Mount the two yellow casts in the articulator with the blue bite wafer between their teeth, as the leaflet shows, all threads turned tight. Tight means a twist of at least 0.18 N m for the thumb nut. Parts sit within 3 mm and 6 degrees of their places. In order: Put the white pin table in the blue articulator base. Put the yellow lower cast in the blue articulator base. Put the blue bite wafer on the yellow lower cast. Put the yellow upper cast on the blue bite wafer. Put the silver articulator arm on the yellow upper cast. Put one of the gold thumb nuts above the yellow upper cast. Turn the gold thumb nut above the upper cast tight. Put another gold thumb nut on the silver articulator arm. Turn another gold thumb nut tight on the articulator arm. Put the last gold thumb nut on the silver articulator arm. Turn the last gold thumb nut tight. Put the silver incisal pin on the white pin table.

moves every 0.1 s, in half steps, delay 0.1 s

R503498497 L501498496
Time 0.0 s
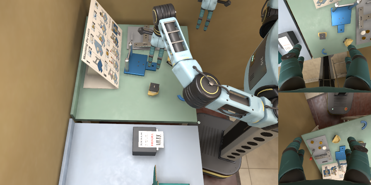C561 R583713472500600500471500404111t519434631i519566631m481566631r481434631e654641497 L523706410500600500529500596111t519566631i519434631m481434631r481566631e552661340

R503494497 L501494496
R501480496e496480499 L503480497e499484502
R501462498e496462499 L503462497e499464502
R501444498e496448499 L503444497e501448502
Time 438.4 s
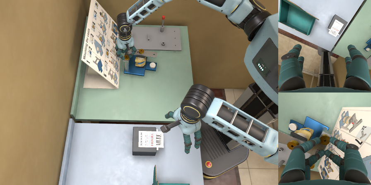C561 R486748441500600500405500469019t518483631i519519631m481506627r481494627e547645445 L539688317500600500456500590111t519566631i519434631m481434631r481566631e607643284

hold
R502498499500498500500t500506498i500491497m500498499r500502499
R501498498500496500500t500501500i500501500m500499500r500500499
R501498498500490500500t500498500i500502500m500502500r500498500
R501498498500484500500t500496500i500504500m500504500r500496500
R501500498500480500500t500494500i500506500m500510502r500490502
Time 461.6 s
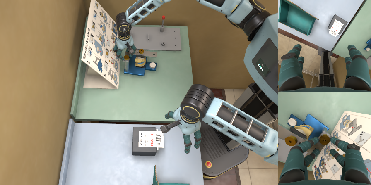C561 R486748441500600500410500456025t519479631i519521631m481521631r481479631e547646446 L539688317500600500456500590111t519566631i519434631m481434631r481566631e607643284

R508498500502522501500t500505500m500496500r500504500
R506498500500514500500t500499500m500496500r500504500
Rt500502499i500495498m500498499r500502499
Rt500506497i500488496m500493497r500507497
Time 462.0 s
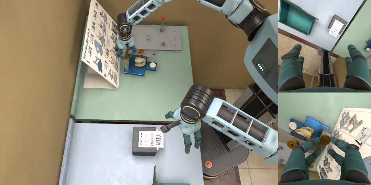C561 R486748441500600500406500467023t519481631i519521632m481516631r481484631e547646445 L539688317500600500456500590111t519566631i519434631m481434631r481566631e607643284

Rt500511496i500483494m500488495r500513495
Rt500511496i500482494m500487495r500513495
Rt500511496
Rm500495498
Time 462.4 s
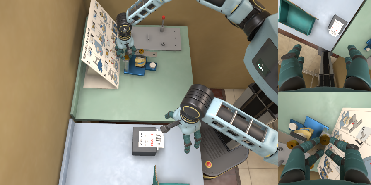C561 R486749441500600500405500468019t519483630i519519631m481507627r481494627e547646445 L538688317500600500456500590111t519566631i519434631m481434631r481566631e607643284

Rr500504498
Rt500508498i500487496m500497499r500503499
R504496499500498500500t500503500i500496499m500499500r500501500
R502496499500496500500t500499500i500501500m500501500r500499500
R502496499500490500500t500497500i500503500m500503500r500497500
R501498498500484500500t500495499i500505499m500505500r500495500
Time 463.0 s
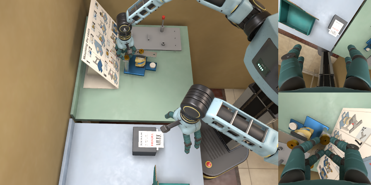C561 R486748441500600500406500465023t519481631i519521631m481508627r481493627e547646445 L539688317500600500456500590111t519566631i519434631m481434631r481566631e607643284

R501498498500480500500t500494500i500505500m500511502r500488502
R501498498500480500500t500496500i500503500m500512503r500487503
Rt500499500i500501500m500511503r500489503
Ri500499500r500493502
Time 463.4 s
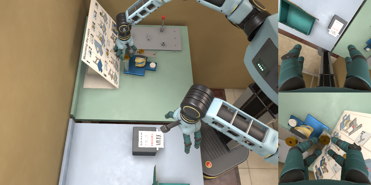C561 R486748441500600500411500455032t519476631i519525631m481519630r481481630e547646446 L538688317500600500456500590111t519566631i519434631m481434631r481566631e607643284

Rm500504501r500496501
Rr500497501
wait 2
R504498499501502502500t500509501i500495500m500496501r500505500
R504498499501506502500
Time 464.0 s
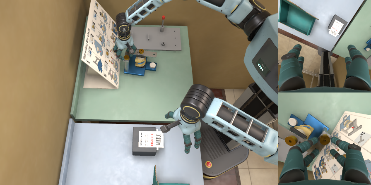C561 R486748441500600500411500455029t519478631i519523631m481522631r481477631e547646446 L539688317500600500456500590111t519566631i519434631m481434631r481566631e607643284

R506496500500516500500t500504500i500495500r500505500
R506496500500524500500t500499500i500499500m500495500r500505500
R506498500500522500500t500505499i500496499m500496499r500503499
R506498500500514500500t500510497i500490497m500491497r500509497
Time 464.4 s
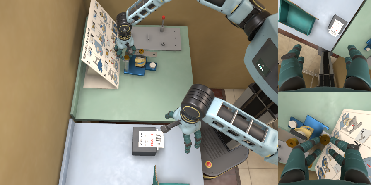C561 R486748441500600500407500464023t519481632i519521631m481518631r481483631e547646445 L539688317500600500456500590111t519566631i519434631m481434631r481566631e607643284

Rt500513495i500484494m500486494r500513494
Rt500513495i500483493m500487494r500513494
Ri500482494m500490496r500510496
Ri500482493m500495498r500505498
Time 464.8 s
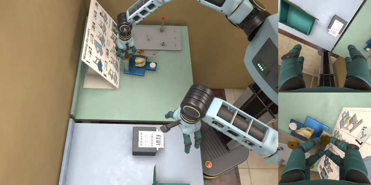C561 R486748442500600500405500467019t519484631i519520631m481506627r481494627e547645445 L539688317500600500456500590111t519566631i519434631m481434631r481566631e607643284

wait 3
Rt500509497i500486496m500497499r500503499
R501496498500496500500t500503499i500495499m500499500r500501500
R501496498500490500500t500499500i500501500m500501500r500499500
R501498498500484500500t500497500i500503500m500503500r500497500
R501498496500480500500t500496500i500505500m500505500r500495500
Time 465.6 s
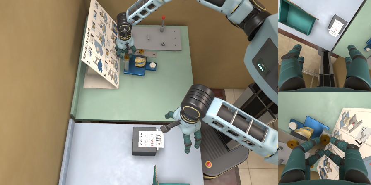C561 R486748442500600500407500464022t519482631i519521631m481507627r481493627e547646445 L539688317500600500456500590111t519566631i519434631m481434631r481566631e607643284

R501498498500480500500t500494499i500507499m500511502r500489502
R502498499500486500500i500503500m500512503r500488503
Rt500497500i500499500m500511503r500489503
Ri500498500m500508502r500492502
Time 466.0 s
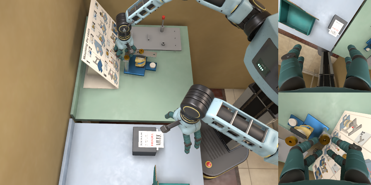C561 R486748441500600500411500455033t519476631i519526631m481517629r481483629e547646446 L538688317500600500456500590111t519566631i519434631m481434631r481566631e607643284

hold
Rt500501500r500497501
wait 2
R502498499499502502500t500505500i500495500m500496500r500504500
R504498499499508502500
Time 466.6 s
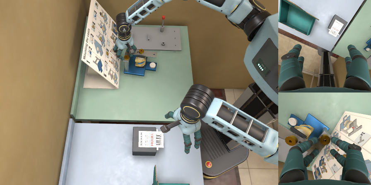C561 R486748441500600500411500454031t519476631i519524631m481523631r481476631e547646446 L539688317500600500456500590111t519566631i519434631m481434631r481566631e607643284

R506498500500516500500t500505500r500505500
R508498500500524500500t500505500i500495500m500496500r500504500
R506496500500522500500t500501500i500501500m500496500r500504500
R506496500502516501500t500499500r500504500
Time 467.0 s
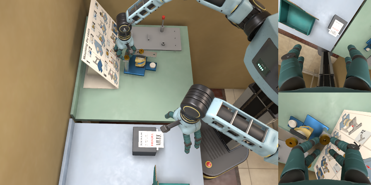C561 R486748441500600500407500463022t519481631i519520631m481519631r481482631e547645445 L539688317500600500456500590111t519566631i519434631m481434631r481566631e607643284

Rt500502499i500497499m500499500r500502500
Rt500507498i500489497m500494498r500507498
R502498499t500511496i500483495m500488495r500512495
Rt500512496i500482494m500486494r500514494
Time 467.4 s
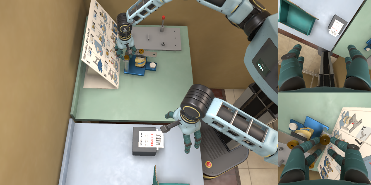C561 R486748441500600500405500468022t519482631i519520631m481516630r481485631e547645445 L539688317500600500456500590111t519566631i519434631m481434631r481566631e607643284

Rt500512496
Rm500495498r500505498
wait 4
R502498501
hold
hold
R502498499500498500500t500509498i500487496m500497499r500503499
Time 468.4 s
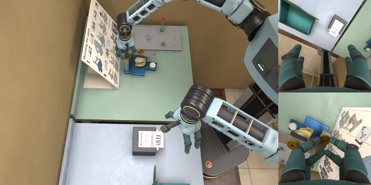C561 R486748441500600501405500468019t519483631i519519631m481507627r481494627e547645445 L539688317500600500456500590111t519566631i519434631m481434631r481566631e607643284

R501498498500496500500t500503499i500496499m500499500r500501500
R501498498500490500500t500499500i500501500m500501500r500499500
R501498498500484500500t500497500i500503500m500503500r500497500
R501498498500480500500t500496500i500505500m500505500r500495500
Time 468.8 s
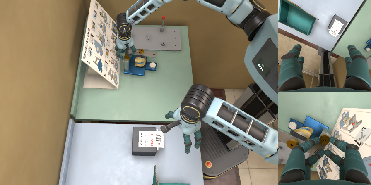C561 R486748441500600500406500465022t519481631i519520631m481508627r481493628e547646445 L539688317500600500456500590111t519566631i519434631m481434631r481566631e607643284

R501498498500480500500t500494500i500507500m500511502r500488502
Ri500503500m500512503r500487503
R502498499t500498500m500511503r500489503
Ri500499500r500493502
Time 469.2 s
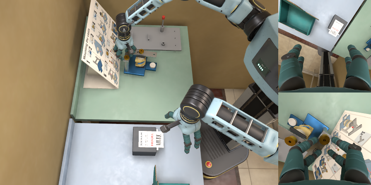C561 R485748441500600500411500455033t519475631i519525631m481518629r481482629e547646445 L538688317500600500456500590111t519566631i519434631m481434631r481566631e607644284

Rt500501500m500504501r500496501
hold
Rm500502501
hold
Rt500505500i500495500m500496500r500504500
R504496499499502502500m500495500
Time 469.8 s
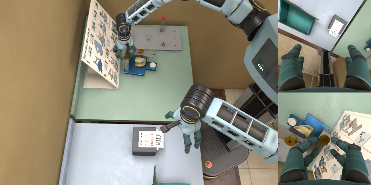C561 R485749441500600500411500455030t519477631i519524631m481523631r481478631e547646445 L538688317500600500456500590111t519566631i519434631m481434631r481566631e607643284

R504496499499506502500t500505500i500495500m500495500r500504500
R506496500500516500500i500495500m500495500r500504500e501504504
R508498500500524500500t500500499i500495500m500495500r500504500
R508498500500522500500t500502499i500498499m500499500r500501500
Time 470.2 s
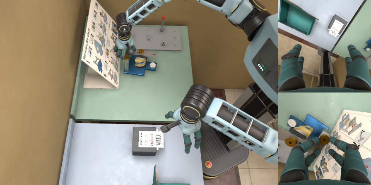C561 R486748441500600500407500462023t519480631i519519632m481517631r481483631e547646446 L539688317500600500456500590111t519566631i519434631m481434631r481566631e607644284

R506498500500516500500t500506498i500492497m500494498r500506498
Rt500511497i500487495m500489495r500511496
Rt500512496i500483493m500486494r500514494
hold
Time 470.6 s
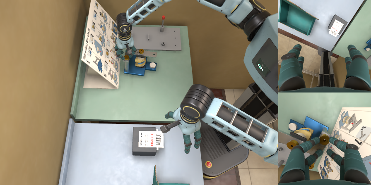C561 R486748441500600500405500469020t519482631i519518631m481508628r481491628e547646446 L539688317500600500456500590111t519566631i519434631m481434631r481566631e607644284

Rt500511496i500482493
Rr500504498
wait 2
R502496499500498500500t500506498i500491497m500498499r500502499
R502496499500496500500t500501500i500501500m500501500r500501500
R502498499500488500500t500498500i500502500m500502500r500498500
R501498498500484500500t500496500i500504500m500504500r500496500
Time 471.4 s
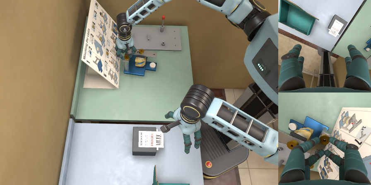C561 R486748441500600500405500468021t519481631i519519631m481507627r481493627e547646446 L539688317500600500456500590111t519566631i519434631m481434631r481566631e607644284

R501498498500480500500t500494500i500505500m500510502r500490502
R501498498500482500500m500512503r500488503
Rt500498500i500502500m500512503r500489503
R502498499499494502500r500492502
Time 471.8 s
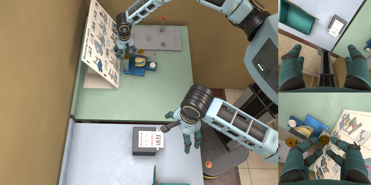C561 R485748441500600500410500457032t519476631i519524631m481516629r481484629e547647446 L538688317500600500456500590111t519566631i519434631m481434631r481566631e607644284

Rm500505502r500494502
Rm500503501
R504496499500500500500m500502501
hold
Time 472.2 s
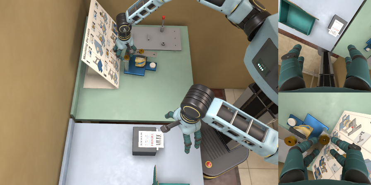C561 R485748441500600500410500456032t519476631i519524631m481523631r481477631e547646446 L539688317500600500456500590111t519566631i519434631m481434631r481566631e607644284

Rm500501500
R504498499t500505500i500495500m500495500r500505500
R504498499500502500500t500510500
R506498500500508500500t500504500i500495500r500505500
R506498500500516500500t500502500i500495500m500495500r500505500
R506498500500522500500t500502499i500496499m500497499r500503499
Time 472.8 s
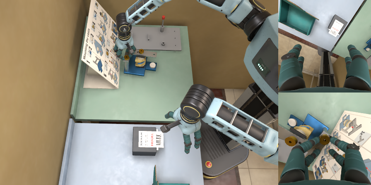C561 R486748441500600500410500457023t519481631i519521631m481519631r481481631e547646446 L539688317500600500456500590111t519566631i519434631m481434631r481566631e607644284

R506498500500518500500t500507498i500490497m500492497r500508497
Rt500509497i500488496m500490496r500510496
Rt500507498i500491497m500494498r500506498
Ri500491497r500503499
